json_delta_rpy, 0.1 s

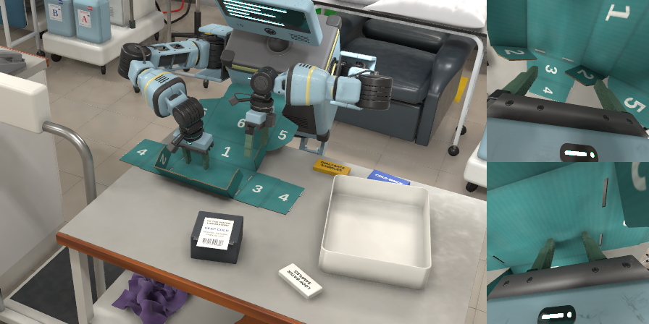R 485 -132 17, -25 3 -97, -10 -99 -1, 53. L 457 47 105, 17 0 -98, -98 7 -17, 109. Base. Camera 2007 538 1114, -79 -27 -55, -35 94 5

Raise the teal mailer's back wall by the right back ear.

{"left": {"position": {"x": 9.7, "y": -0.7, "z": 0.6}, "rotation": {"roll": -0.1, "pitch": -0.7, "yaw": -0.1}, "grip": 0.98}}
